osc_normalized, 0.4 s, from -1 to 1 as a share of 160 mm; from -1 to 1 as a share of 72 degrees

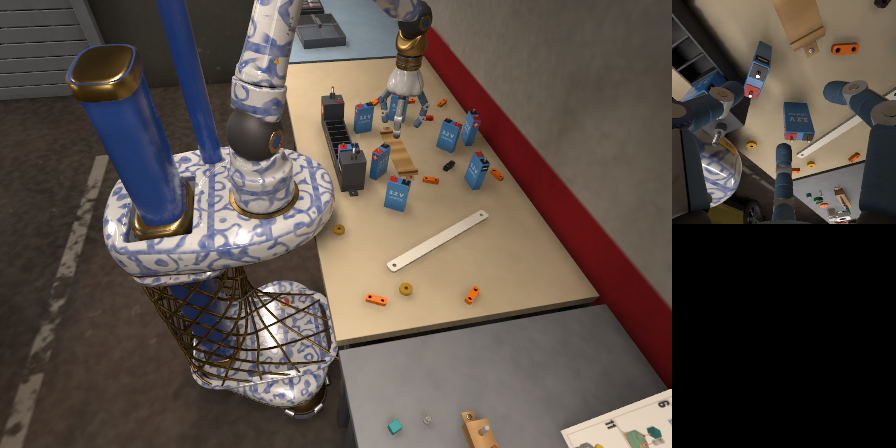R 427 151 1028, -1 -11 -99, 55 -83 9, 79, tips 0 -48 147, 41 23 146, -41 24 147. Base. Camera 80 -659 1607, 15 64 -75, 98 -19 3

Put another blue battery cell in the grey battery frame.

[0.615, -0.209, -0.104, 0.036, 0.029, 0.382, -0.12, 0.000, 0.000, 0.000, 0.000, 0.000, 0.000, 0.000, 0.000, 0.000, 0.000, 0.000, 0.000]
